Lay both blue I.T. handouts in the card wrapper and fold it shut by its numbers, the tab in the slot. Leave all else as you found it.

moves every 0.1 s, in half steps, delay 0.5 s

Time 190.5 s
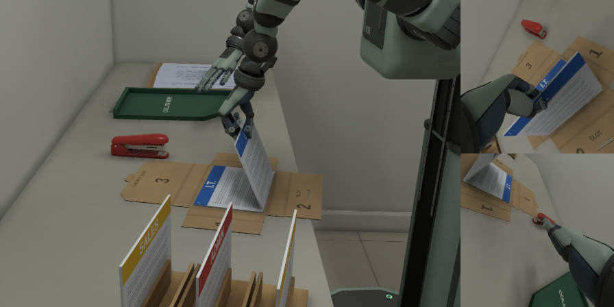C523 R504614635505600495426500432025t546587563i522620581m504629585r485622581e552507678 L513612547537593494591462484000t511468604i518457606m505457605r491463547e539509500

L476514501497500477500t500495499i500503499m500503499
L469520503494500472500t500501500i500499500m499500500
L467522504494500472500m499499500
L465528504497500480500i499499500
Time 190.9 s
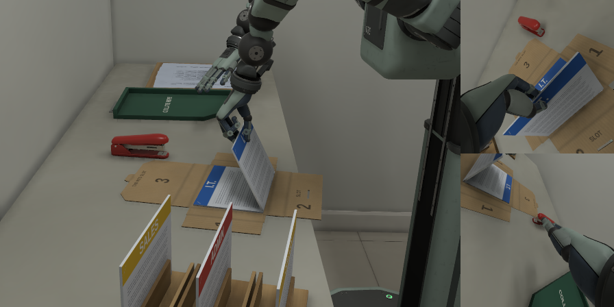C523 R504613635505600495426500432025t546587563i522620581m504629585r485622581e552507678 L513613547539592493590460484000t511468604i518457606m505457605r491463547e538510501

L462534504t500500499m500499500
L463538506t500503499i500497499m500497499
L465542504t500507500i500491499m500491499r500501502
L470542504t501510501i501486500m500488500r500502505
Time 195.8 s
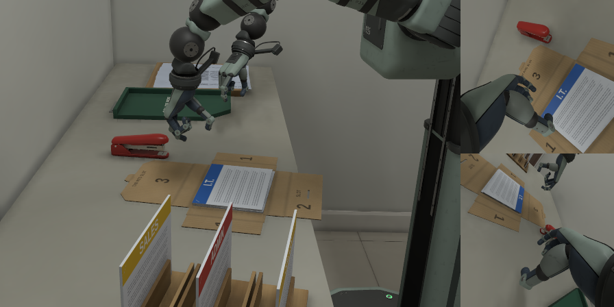C523 R509615625503600494437497422036t513507595i513573597m505537562r491534556e549508676 L489612544551585487577448463034t513493594i513429594m505463563r492466555e532518512

R533508442499478504500t500506499i501493498m500500499r500500499 L538512436521552516500t500496499i500503499
R530510442499478504500t500499499i500501499m500500501r500500501 L538512436521552516500t500500498i500499499
R530512445497476503500t500499499i500501499r500500501 L537510438523552517500t500499500i500500499
R528516446497476503500t500497500i499503500 L537510438523552517500t500495499i500505498m500500499r500500499
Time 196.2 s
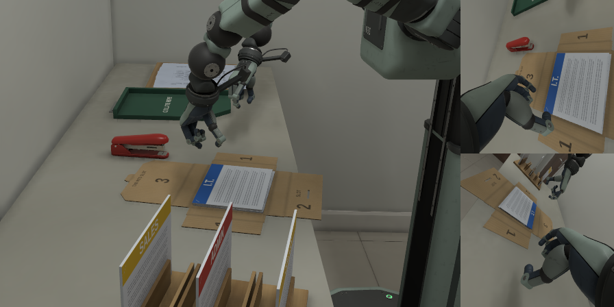C523 R516617613501600493452494412030t513511591i513569593m505537562r491534555e543510672 L496614531533593486562467429031t513491593i513431594m505463562r492466555e539515492

R526526452497480503500 L537514438521550516500t500501500i500499500m500500501r500500501e523528463
R524538459497484503500 L537522438521550516500t500501499i500499500m500500501r500500501
R516550473499490504500 L530546448518544513500
R506558489499494501500 L521572462514534511500
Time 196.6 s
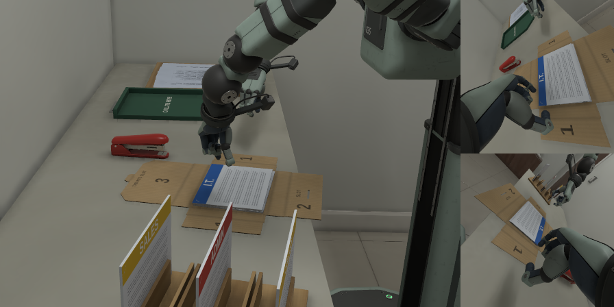C523 R522619600499600492468492405027t513512591i513567592m505537562r491534555e537513665 L504617518517598493532487406030t513490591i513431592m505463562r492466555e548517477

R501552499 L513574479507518507500
R501538501 L506560494501506501500
R503520503 L503534503
hold
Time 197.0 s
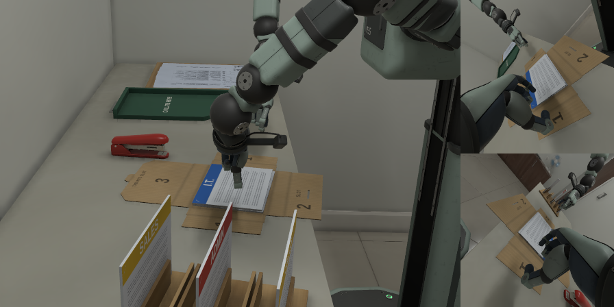C523 R527626590498599490482490402029t513511591i513568592m505537562r491534556e530520657 L511621505504600506496506400029t513489591i513432592m505463563r492466556e554522468

hold
L501498501
hold
hold
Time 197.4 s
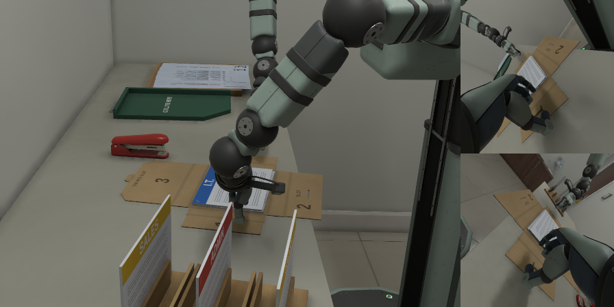C523 R527635589499599490484490402030t513510591i513568592m505537562r491534556e526530654 L513635501502599511484511402030t513490591i513432591m505463563r492466556e550533469

hold
R500498503 L501498504
hold
hold
hold
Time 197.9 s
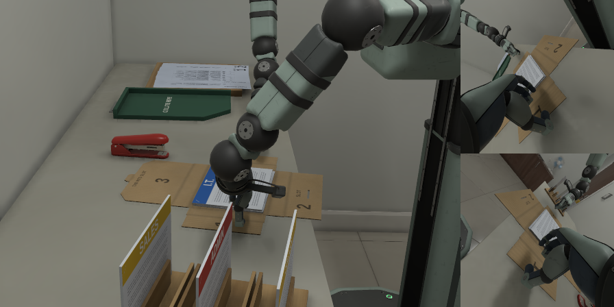C523 R527636589498599490484490402030t513510591i513568592m505537562r491534556e526531654 L513636501502599510484510402030t513490591i513432591m505463563r492466556e549535469

R501512504 L501510501
R500524506 L503522503
R499530507 L503528503
R499528504 L501526501
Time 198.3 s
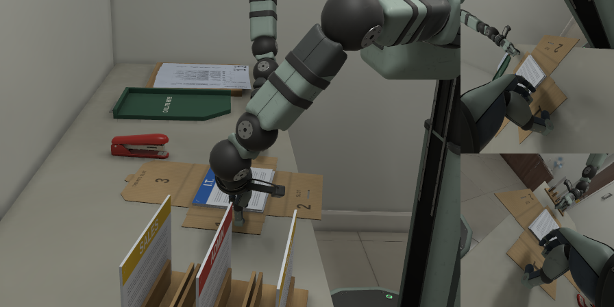C523 R527636590498599490484490402030t513510591i513568592m505537562r491534556e526531654 L513636501502599510484510402030t513490591i513432591m505463563r492466556e549535469

R501520501 L501520501
R503512500e500516503 L501512501
L501506501
hold
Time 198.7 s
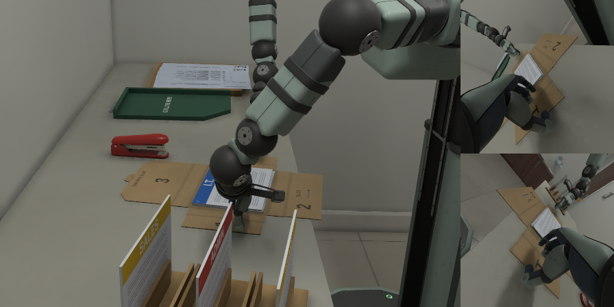C523 R527639590498599490483490402030t513510591i513568592m505537562r491534556e525533654 L513640502502599510484511402030t513490591i513432591m505463563r492466556e549537470

R501502501t500499500
R501502501500502500500 Lt500501500
hold
hold
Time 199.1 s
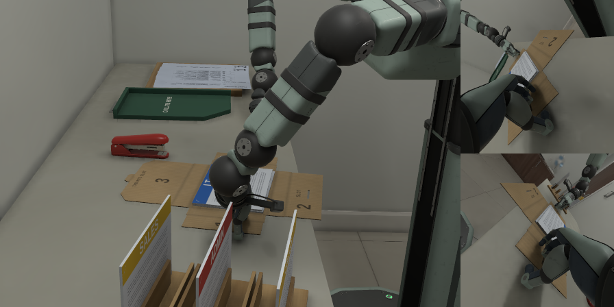C523 R527643591498599490484490402029t513511591i513568592m505537562r491534556e525538654 L513644502502599510484511402030t513490591i513432591m505463563r492466556e548541471

R499502493 L503500508
R499502484 L506500517
R499502482 L506500520
R496502484499498501500t501500500 L506500517
R487502493499494501500 L508500511500494500500
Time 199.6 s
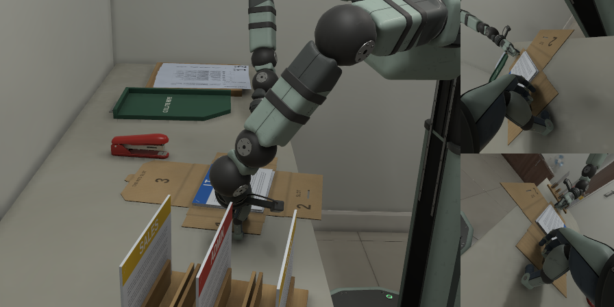C523 R527643591498599490483490402030t512510591i513568592m505537562r491534556e525538654 L513644502502599510484510402030t513490591i513432591m505463563r492466556e547541471

R479502499499490501500 L511502508501490501500
R470502501499488501500 L514502509503488500500t500498500
R470502501497488500500 L514502509501488499500t500497500
R482500499t497503499 L511498508
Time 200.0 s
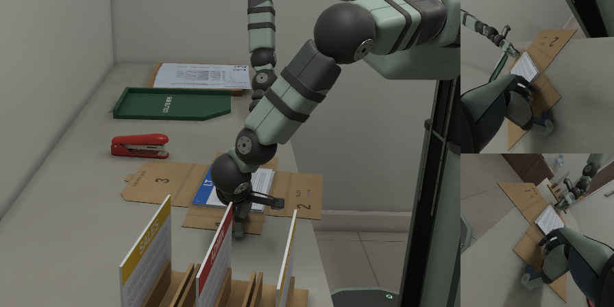C523 R526643588498599490483490402030t512510591i513568592m505537562r491534556e524538652 L513644504502599510484510402030t513490591i513432591m505463563r492466556e547540471

R493496499499498501500 L507496507t501496499
R499490496499498501500t496504499 L504490507
R501482493 L504484507
R503476492500500500500 L506476511500500500500t500495498
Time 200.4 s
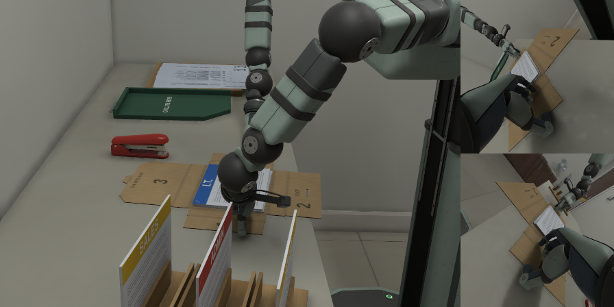C523 R523643588498600490489490401032t515508591i513568592m505537562r491534556e524537650 L515644505500600510491510401032t512492591i513432591m505463563r492466556e549539469

R501474487506500500500t498505498 L504472516497500500500
R500474480516500499500 L503476523484500501500e492470511
R500476475528500497500 L503480528470500501500t500495498
R499480467534500497500t499506497 L506484534466502503500t499494497
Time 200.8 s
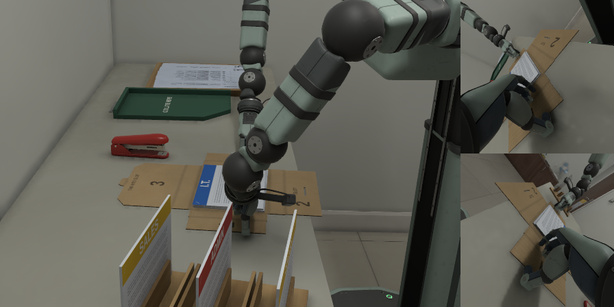C523 R520643589499600490492490401032t513508591i513568592m505537562r491534556e524536650 L516643505500600509494509401032t513492592i513432591m505463563r492466556e550538468

R499486467534500497500t500506497 L506488534465502501500t499494497
R497490466533500499500t500506497 L506492537467500501500
R499494465527500499500 L506496537473500501500t499495498
R499498467518500499500 L506498534482502501500
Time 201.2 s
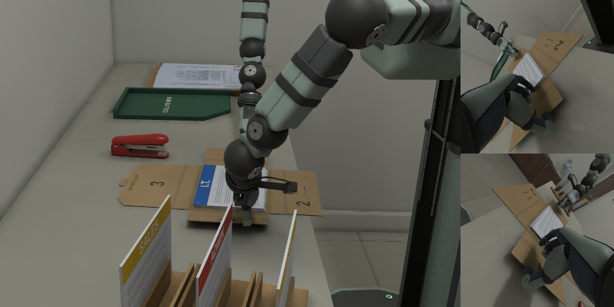C523 R520638588500600497492497400032t512508592i513568592m505537562r491534556e523529646 L516638506500600503495503400032t514492592i513432591m505463563r492466556e550533468

R499498476510500499500t501501499 L504500530490502499500
R500490492497500500500t501499500 L503494514503500497500t499499499
R501480510487500501500t501498500 L501484493516500499500
R504476535477500503500t501497500 L500478466524500499500t500503501
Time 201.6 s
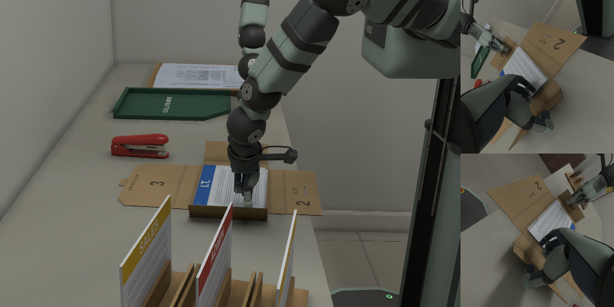C523 R520635584501598520492520402029t512511590i513568592m505537563r491534556e523519627 L516635510498598480494480402030t513489590i513432591m505463563r492466556e545523478

R508482554470498504500e503506610 L500482446530500499500t500504501
R508506557469498503500t500497501e501534615 L500504446530500499500
R507526550473500501500 L499524456527500499500t500502501
R501522530483500500500 L499522473516500499500
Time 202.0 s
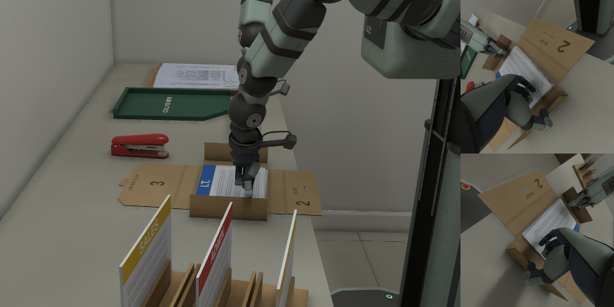C523 R520634578502595531493531405025t512515589i513568592m505537563r491534556e524517619 L516634516498595469494469405026t513486589i513432591m505463563r492466556e542520483

R500508511494500500500
hold
hold
hold
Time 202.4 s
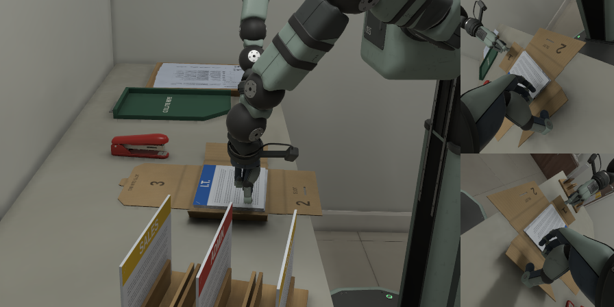C523 R521631587500599511493511401028t513512590i513568592m505537563r491534556e524519640 L516631507499599490494490401029t512489590i513432591m505463563r492466556e550523472

hold
R501522507487500501500 L500520497511500500500
R503540511476500501500 L501540496523500500500
R501540504476500501500 L503538503524500499500
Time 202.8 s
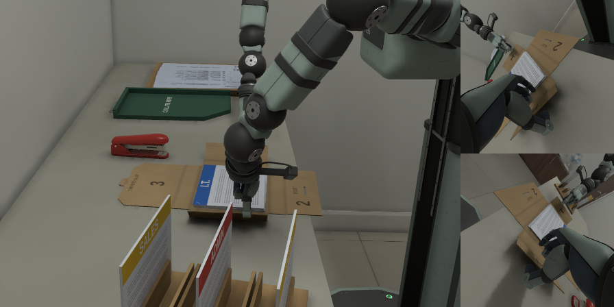C523 R520634591500600504492504400030t513510591i513568592m505537563r491534556e525523646 L516634504500600497494497400030t512490591i513432591m505463563r492466556e551527469

R500526489480500503500 L503524514518500499500
R499512470484500501500 L506512531516500499500
R499502456489500500500 L506502545511500500500
R499496451490500501500 L506496551508500500500
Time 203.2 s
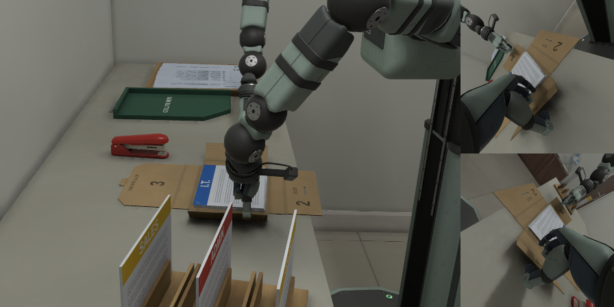C523 R521635591500600500492500400030t513510591i513568592m505537563r491534556e525526648 L516636503500600500494500400030t512490591i513432591m505463563r492466556e551529469

R499492456492500503500 L506492548508500500500
R500486469 L503486534506500500500
R501486482 L504486524
R499482484504500499500 L503480517494500500500
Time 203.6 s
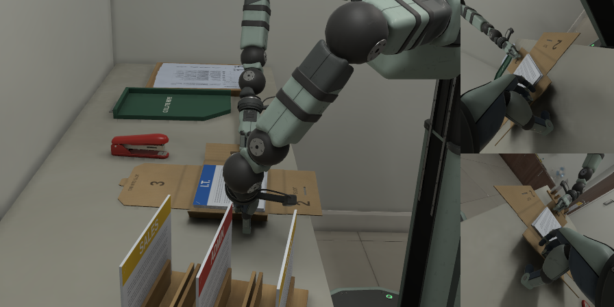C523 R520642588499599485492485401030t513510591i513568592m505537563r491534556e524537652 L516642507501599515494515401030t512490591i513432591m505463563r492466556e551540467

R500480483511500497500 L504478518487500501500t499500499e499472504
R501480479518500499500 L504480524482500501500t499499499
R501482473525500500500 L503484528476500501500
R499488470530500499500t500502499 L503488531472500503500t500498499
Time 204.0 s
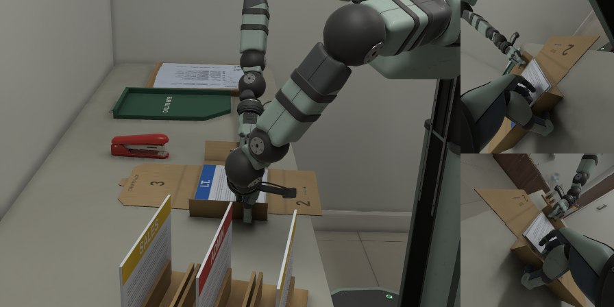C523 R520640579498598480493480402030t513510591i513568592m505537563r491534556e523539649 L517640516501598520494520402030t512490591i513432591m505463563r492466556e550540468

R499494470531500497500 L504496530469502503500t500497499
R500498472528500497500t500504499 L504500527470502501500r500500499
R499502476524500499500t500505499 L503502523476500501500t500496499
R500504486t500505498
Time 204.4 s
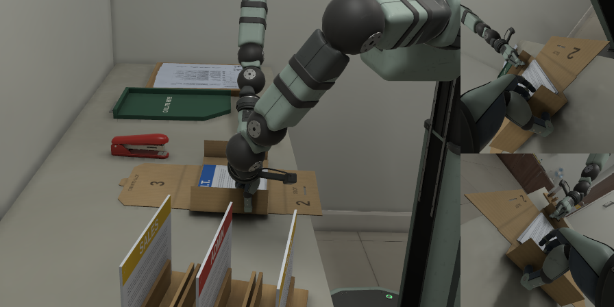C523 R519637576499599488492488401031t513509591i513568592m505537563r491534556e522533643 L517637519501599512494512401032t512492591i513432591m505463563r492466556e549535469

R500502494503502500500 L503502506497500500500
R501504501t499505498r501499500 Lt500497499
L501502501
Rr500498500 Lr500501501
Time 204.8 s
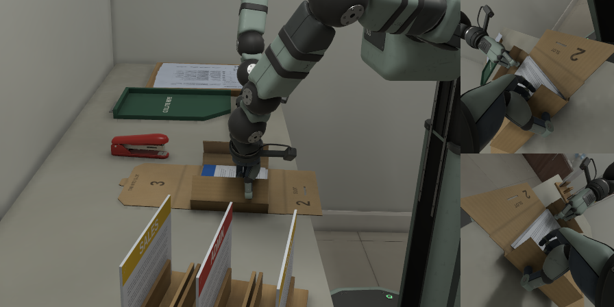C523 R519635571501599510493510401033t513507591i513568592m505537562r491534556e522524627 L517635524499599490494490401032t513492591i513432591m505463563r491466556e544527478

Rr500498501
Rt499501499 Lt500499499
Lr501501501
R501500507497500500500t500500499 L501502499503500500500
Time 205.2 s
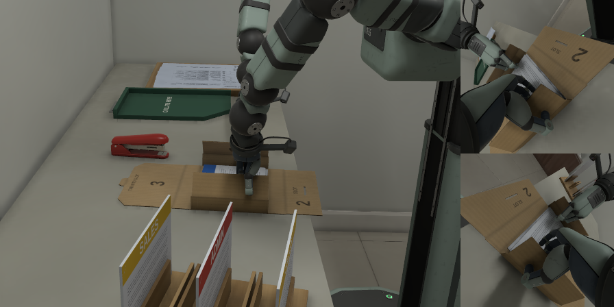C523 R519635569501599516492516402029t513511590i513568592m505537562r492535555e522523622 L517635526498599484494484401030t513490591i513432591m505463563r491466555e542525481

R503492525484500501500t500499500 L501496493513500499500r501501501
R503478542472500503500r500500501 L501488487523500497500t499500500
R501460549465500501500 L501480484527500499500t500501500r500501502
R496444547463500503500t500499500r500501500 L501476484527500499500t500501500r499500501
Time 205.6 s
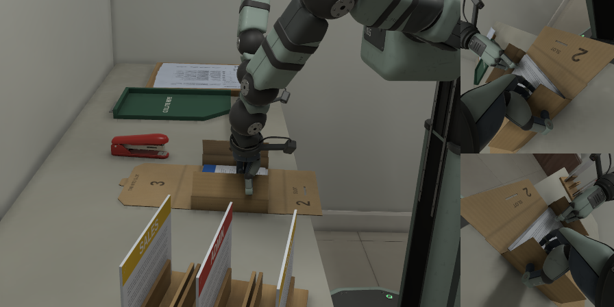C523 R519635569501599516492516402028t513512590i513568592m505537563r492533555e522523622 L517635526498599484494484401029t513489590i513432591m505463563r491466555e542525481

R482432533463500503500e525498602 L501478490521500499500r499499500
R466428517463498503500 L503482503516500499500t500501500
R450438507463500503500t500499500 L501490518513500499500r500500499
R442452501463500503500 L503498531510500499500
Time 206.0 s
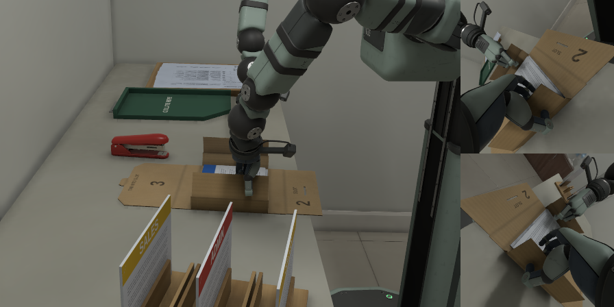C523 R519633573500600506492506400028t513512590i513568592m505537563r492533556e522523632 L517634524499600493493493400028t513488590i513432591m505463563r492467556e545527477

R445466499463500503500 L503506537506500500500
R455478500466500503500 L504512535506500500500
R476490501479500501500 L504516530506500500500
L504518521
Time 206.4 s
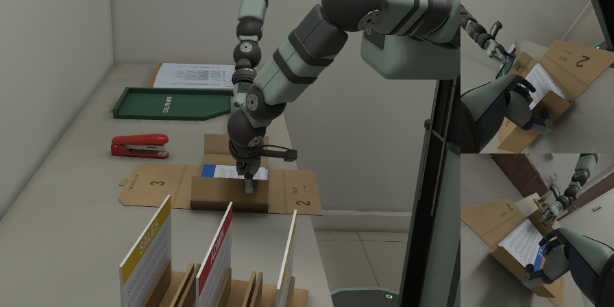C523 R515619578498597478493478403029t513511590i513568592m505537563r492534556e527522653 L517630523500600510494510401030t513489591i513432591m505463563r492466556e549528471

R501498499 L504518513503500500500
L504516507
L503510503
hold
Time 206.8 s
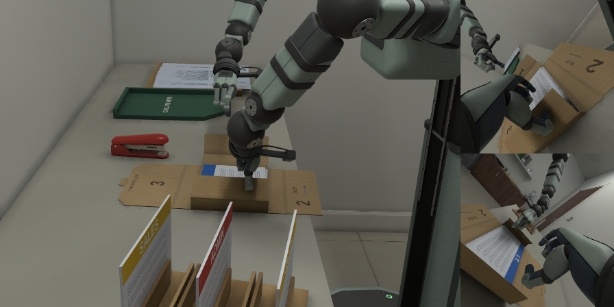C523 R503611578496588453494453412030t513510591i513568592m505537563r492534556e529530661 L517631530501599515494515401030t513490591i513432591m505463563r492467555e547531472

hold
hold
hold
R503500500
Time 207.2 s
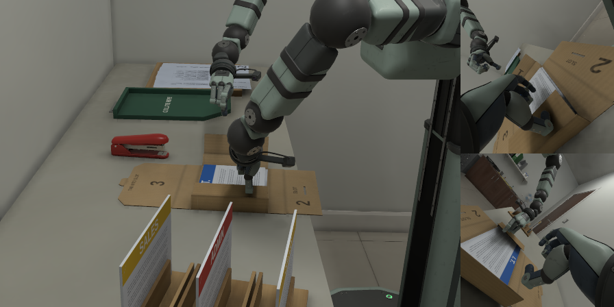C523 R502610578496586450494450414030t513510591i513568592m505537563r492534556e529531662 L518635534501598518494518402030t512490591i513432591m505463563r492467555e546535473

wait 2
R503498500
Rt500499502i500501502m500500501
Rt501496507i500506508m500501511r500499505
Rt502489511i502514512m499511528r499502524
Rt501484511i504516510m498536539r498526543
Rt499484506i504512504m499545530r497548539
Rt500490501i503505500m500539513r499547522 Lt500501500
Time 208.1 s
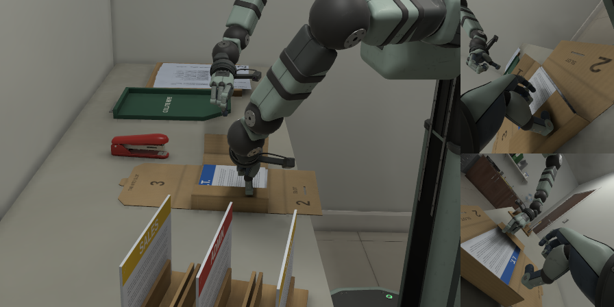C523 R502610578496587450494450414030t513510591i513568592m505537563r492534556e529531662 L518635534501598517494517402030t513490591i513432591m505463563r492467555e545535473

Rt499496499m500522501r500532504
Ri501501500m500511500r500516498
Rm500505500r500508498
Rt500495498i501507497m500506499r499510497
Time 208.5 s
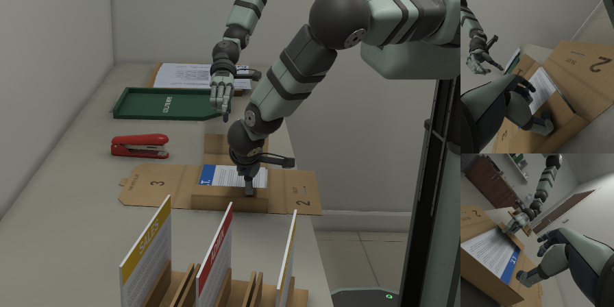C523 R502610578496587450494450414063t514496604i515586605m504557600r490545592e529531662 L518635534501598517494517402030t513490591i513432591m505463563r492467555e545535473

Rt501487495r498514495
Rt502485493r498513494
Rt501489494r498513493
Ri500503499r498512492
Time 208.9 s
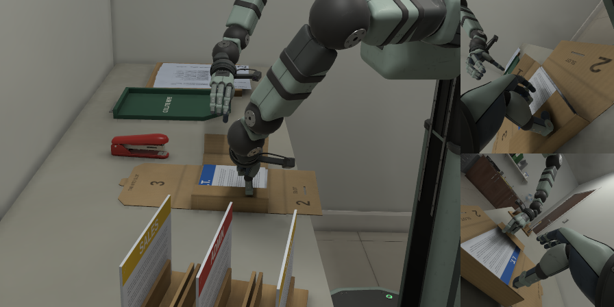C523 R502610578496587450494450414081t513490603i517586605m504588605r490586603e529531662 L518635534501598517494517402030t513490591i513432591m505463563r492467555e545535473

Rr498512491
Rr499511490
Rr499509491
hold
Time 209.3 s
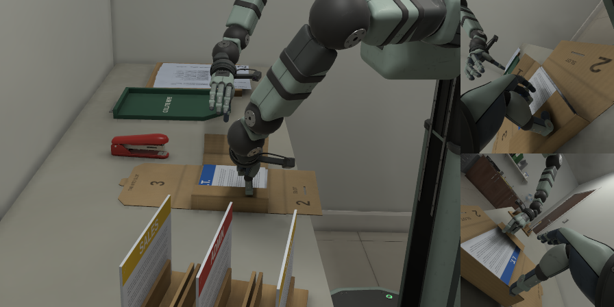C523 R502610578496587450494450414081t514478599i518590604m504594605r488603597e529531662 L518635534501598517494517402030t513490591i513432591m505463563r492467555e545535473

hold
R501538496
R501572487
R500556469503500500500
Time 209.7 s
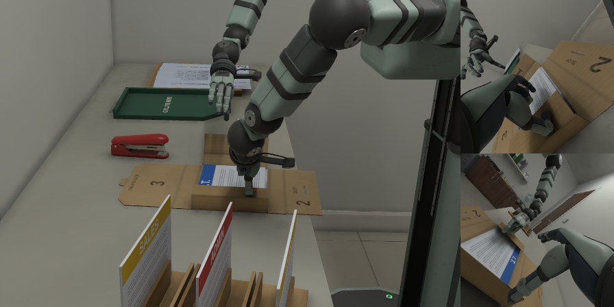C523 R502610578496587450494450414081t514474596i518592603m504594605r486618586e529531662 L518635534501598517494517402030t513490591i513432591m505463563r492467555e545535473

R496520450508500500500 Lt501500501
R497504441516500499500 L501500499
R499502436521500499500
R497512441527500499500t501500500 L501500499t500501500
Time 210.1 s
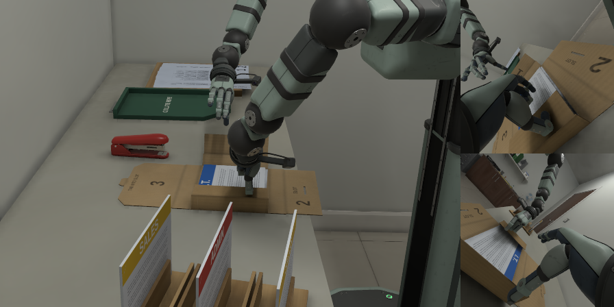C523 R502616577496587450493450414081t514474595i518592603m504594605r485621582e528534661 L518635534501598517494517402030t512490591i513432591m505463563r492467555e545535473

R496524445530502499500t504500500 L501500499e504510493
R499534453534502497500e487492419 Lt499501500e504506496
R499540462537500497500t504500500e493498419
R500540472537500497500t504500500 L501500499
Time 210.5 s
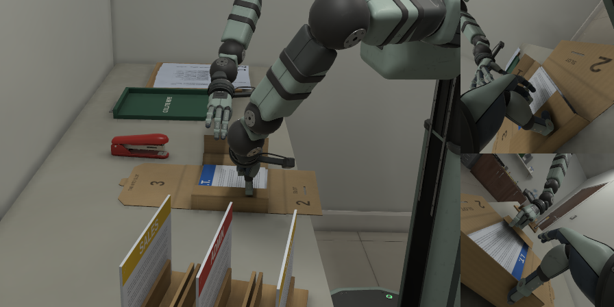C523 R501622566497590458493457410081t514474595i518592603m504594604r485621582e524538651 L518635534501598517494517402030t513490591i513432591m505463563r492467555e545535473

R501534482535500499500t504501501
R501530490531500500500t504502501
R500524497525500500500t504502502
R501514501514502500500t504503502
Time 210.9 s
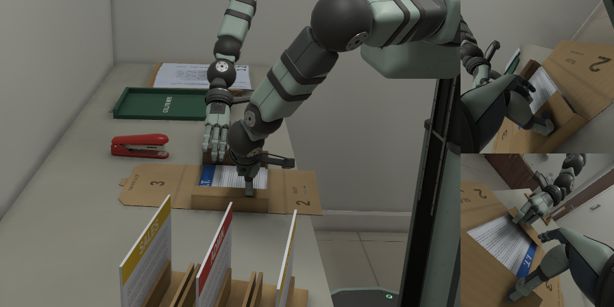C523 R500627557498597477493477403081t517474595i518592603m504594604r485621582e520534634 L518635533501598518494518402030t513490591i513432591m505463563r492467555e546536473

L501500501t499501499
R503500503500500500500t496497498
R503498503t495495496
Rt497495496
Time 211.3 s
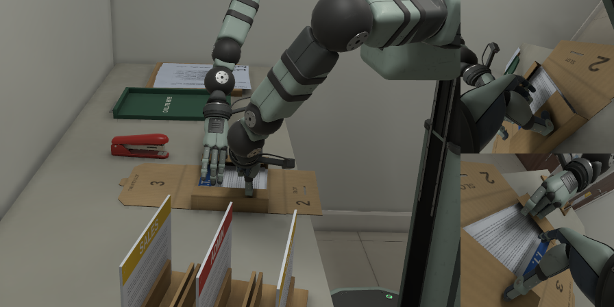C523 R500635553500600506493506400081t521475596i518592603m504594604r485621582e521533618 L518635533501598518494518402030t513490591i513432591m505463563r492467555e546536473

Rt501496497
Rt505497498 L501500501
Rt503499499 Lt500501500
Rt498502501
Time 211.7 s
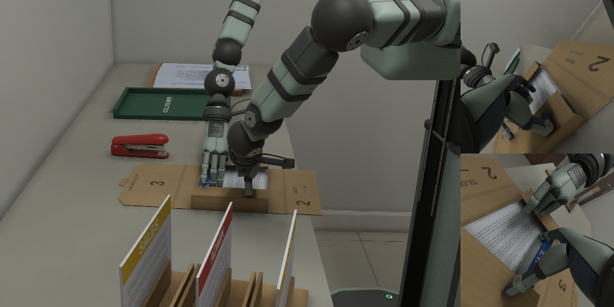C523 R500637553500599510493510401081t521475597i518592603m504594604r485621582e521533614 L518635533501598517494517402030t512490591i513432591m505463563r492467555e546536473

Rt496504503
Rt501505504
Rt505506504 Lt501501500
Rt503505503
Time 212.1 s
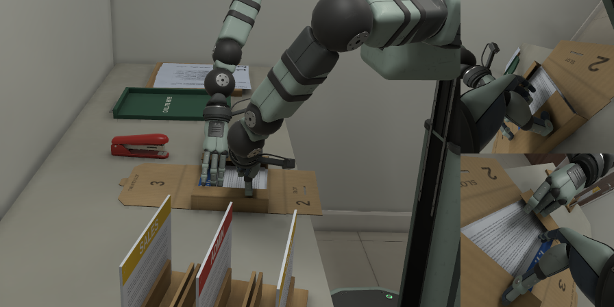C523 R500636553500599510492510401081t522470593i518592603m504594604r485621582e521533614 L518635533501598518494518402030t512490591i513432591m505463563r492467555e546536473

R501500501t498503502
Rt497499499
Rt498497498
Rt498496497
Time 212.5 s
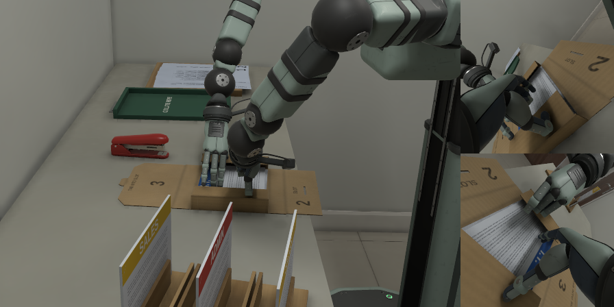C523 R500636553500599510492510401081t521473595i518592603m504594604r485621582e521533614 L518635533501598518494518402030t512490591i513432591m505463563r492467555e546536473

Rt500496497
Rt501497498
Rt502498498
Rt500499499
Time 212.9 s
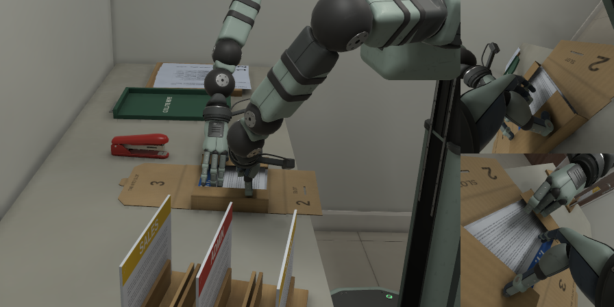C523 R500637553500599510492510401081t522476597i518592603m504594604r485621582e521533614 L518635533501598518494518402030t513490591i513432591m505463563r492467555e546536473

Rt499500500
Rt501502502 Lt501500500
Rt501504503 Lt501501500i500499500
R501502501t500505503 L504486493508500500500t500505503i499496504
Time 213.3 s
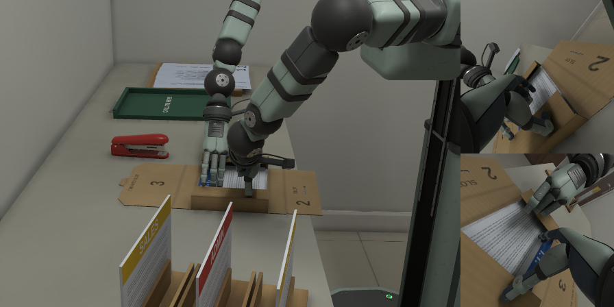C523 R500636553500599510492510401081t522471594i518592603m504594604r485621582e521533614 L518635533501598518494518402030t513490591i513432591m505463563r492467555e546536473

R501504501t499505503 L510466482520500500500t502510508i500492508
Rt501503502 L516448476528498503500t500512511i500490511
Rt503500501r500499501 L523440477533496504500t498510510i500491510
Rt502498499r500498503 L534456497527490513500t500508505i500491504
